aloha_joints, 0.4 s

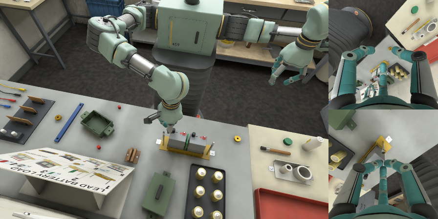R joints 108 8 -107 84 -98 94 28, 510 12 163, 0 -1 -100, -97 -26 1, 6, tips 0 -11 147, 9 5 146, -9 5 146. L joints 120 79 -80 126 -130 161 59, 287 390 299, 0 -1 -100, 26 96 -1, 46, tips 0 31 146, 26 -15 146, -27 -16 146. Torso joints 367. Base. Camera 859 57 776, -56 -11 -82, -22 98 2
[2.102, 1.376, -1.394, 2.198, -2.277, 2.806, 1.026, 0.32, 0.000, 0.031, 0.146, 0.026, -0.015, 0.146, -0.027, -0.016, 0.146, 1.892, 0.147, -1.867, 1.473, -1.718, 1.640, 0.492, 0.04, 0.000, -0.011, 0.147, 0.009, 0.005, 0.146, -0.009, 0.005, 0.146, 0.367, 0.000, 0.000, 0.000]

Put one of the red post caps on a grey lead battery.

[2.101, 1.379, -1.396, 2.197, -2.278, 2.803, 1.023, 0.32, 0.000, 0.031, 0.146, 0.026, -0.015, 0.146, -0.027, -0.016, 0.146, 1.865, 0.343, -1.936, 1.503, -1.746, 1.600, 0.338, 0.15, 0.000, -0.020, 0.147, 0.017, 0.010, 0.146, -0.017, 0.010, 0.147, 0.367, 0.000, 0.000, 0.000]
